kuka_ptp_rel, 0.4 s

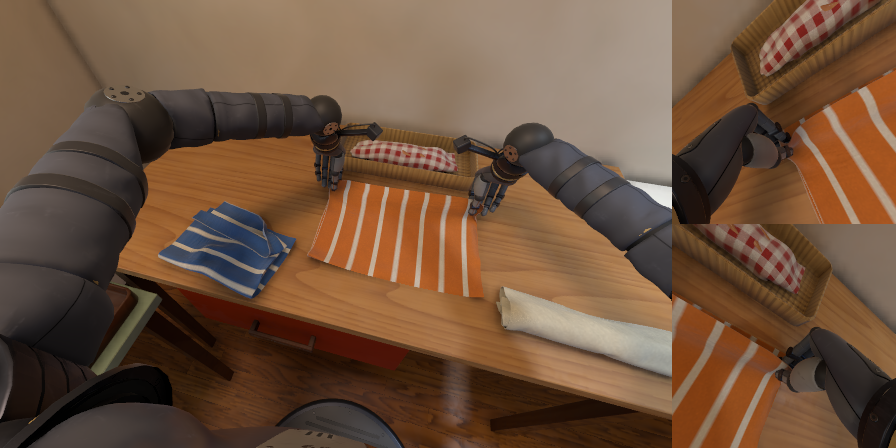R joints 70 29 -74 69 59 -75 44, 649 -179 879, -31 3 -95, 95 -7 -31, 0, tips 15 44 124, 23 52 126, 3 48 125, -13 47 121, -27 49 109. L joints 89 27 -108 70 80 -60 54, 645 161 878, -31 -3 -95, -95 -9 31, 0, tips 14 -42 124, 22 -52 126, 3 -50 126, -13 -47 122, -28 -49 109. Torso joints 702. Base. Head 15 52. Camera 123 19 1406, 60 16 -79, 26 -97 0

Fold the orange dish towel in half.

R: PTP_REL {A1 0.12, A2 -0.77, A3 -0.07, A4 -1.51, A5 -0.22, A6 0.27, A7 -0.39}
R: SET_thumb({thumb_x -3.3, thumb_y -27.8, thumb_z 12.4})
R: SET_index({index_x 1.7, index_y 20.5, index_z 7.2})
R: SET_middle({middle_x -0.4, middle_y 11.7, middle_z 3.1})
R: SET_ring({ring_x 0.0, ring_y 8.3, ring_z 0.6})
R: SET_little({little_x -0.5, little_y 6.4, little_z 0.5})
L: PTP_REL {A1 -0.21, A2 -0.48, A3 0.21, A4 -1.12, A5 0.30, A6 0.00, A7 -0.71}
L: SET_thumb({thumb_x -3.5, thumb_y 28.8, thumb_z 13.2})
L: SET_index({index_x 2.2, index_y -21.3, index_z 7.9})
L: SET_middle({middle_x -0.2, middle_y -12.3, middle_z 3.5})
L: SET_ring({ring_x 0.0, ring_y -7.7, ring_z 0.0})
L: SET_little({little_x 0.3, little_y -6.9, little_z 0.7})
